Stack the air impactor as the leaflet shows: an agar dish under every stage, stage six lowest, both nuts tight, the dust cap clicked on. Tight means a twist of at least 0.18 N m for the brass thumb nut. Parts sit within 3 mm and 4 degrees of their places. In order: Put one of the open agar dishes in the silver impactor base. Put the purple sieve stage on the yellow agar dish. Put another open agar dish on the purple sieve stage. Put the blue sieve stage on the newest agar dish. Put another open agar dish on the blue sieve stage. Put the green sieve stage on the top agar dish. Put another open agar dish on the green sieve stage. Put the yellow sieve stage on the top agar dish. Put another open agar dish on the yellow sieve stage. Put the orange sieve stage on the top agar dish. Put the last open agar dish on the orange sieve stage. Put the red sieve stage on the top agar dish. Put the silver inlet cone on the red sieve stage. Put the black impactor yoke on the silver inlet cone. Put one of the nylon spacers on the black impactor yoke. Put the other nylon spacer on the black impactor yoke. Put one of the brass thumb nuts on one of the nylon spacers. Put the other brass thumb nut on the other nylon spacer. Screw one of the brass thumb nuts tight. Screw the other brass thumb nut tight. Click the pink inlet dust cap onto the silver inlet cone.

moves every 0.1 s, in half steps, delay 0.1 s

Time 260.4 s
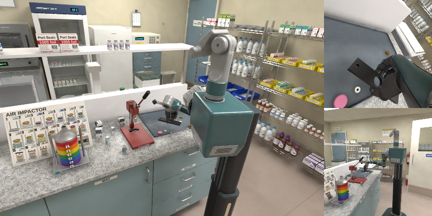C527 R514674544500600501524499597035t516521624i520572625m504571625r487570622l472568609e586647497

R407496398499454501500t499517496i500491498e457506528
R405492400499452501500e444506535
R404486401499450501500e430506541
R401478404497450500500e416504544
R401472407497448500500e403502542
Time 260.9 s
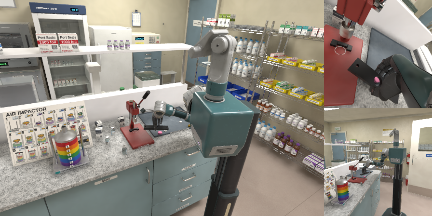C527 R487671516500600501477499597035t516521624i521572625m504571625r487570622l472568609e569648508

R400466411499446501500e396496538
R401460412500446500500e387492536
R400454417500446500500e383486529
R398450418499444501500e382482522
R398444421499446501500
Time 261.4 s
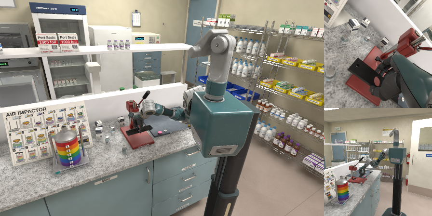C527 R464663495501600501438500579035t516521624i521572625m504571625r487570622l472568609e545647515

R400442425499450501500
R399440429499456501500
R397440431499464501500t498518495
R396440432499474501500
R393440435499486501500
